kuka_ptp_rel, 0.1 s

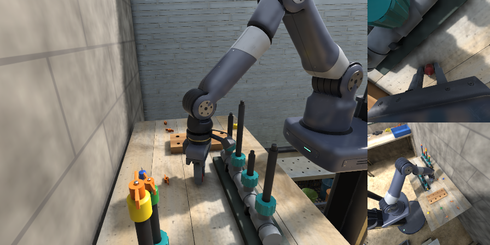R joints -17 54 78 0 48 40, 548 146 15, 0 0 -100, 40 92 0, 29. Torso joints 514. Base. Camera 628 636 401, -7 -92 -39, -99 10 -4

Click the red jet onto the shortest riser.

GRIP(11.9)
